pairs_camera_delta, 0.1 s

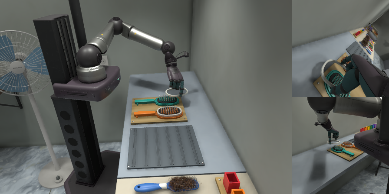R 171 -35 1201, 0 85 53, 32 50 -80, 55, tips 15 -1 125, 15 93 126, 6 45 63, -10 42 56, -22 42 51. Base. Camera 647, -6 -87 -49

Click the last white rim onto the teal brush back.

position x=-21 y=+4 z=+0 rotation rx=+1.0 ry=+9.7 rz=+6.8 grip=-15 thumb thumb_x=+0 thumb_y=+11 thumb_z=+1 index index_x=+0 index_y=-12 index_z=+1 middle middle_x=+0 middle_y=+0 middle_z=+0 ring ring_x=+0 ring_y=+0 ring_z=+0 little little_x=+0 little_y=+0 little_z=+0 | base forward=+0 left=+0 turn_left=+0.0
